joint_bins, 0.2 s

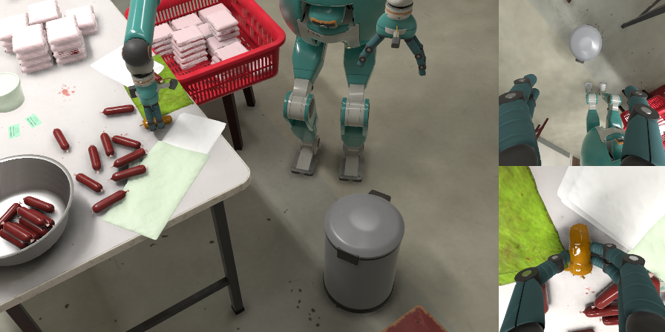R joints 127 76 -98 65 107 -83 -14, 635 -403 769, 0 0 -100, 88 48 0, 28, tips 0 -25 145, 12 19 146, -12 21 147. L joints 153 76 -94 96 -63 99 -38, 519 219 946, 0 0 -100, 0 -100 0, 126, tips 0 75 145, 12 -74 147, -12 -74 147. Torso joints 264. Camera 1682 236 1848, -63 -23 -74, -25 96 -8

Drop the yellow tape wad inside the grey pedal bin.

128 128 128 128 128 128 128 26 128 128 128 128 128 128 128 128 128 128 128 128 128 128 128 128 255 128 128 128 128 128 128 128 128 128 128
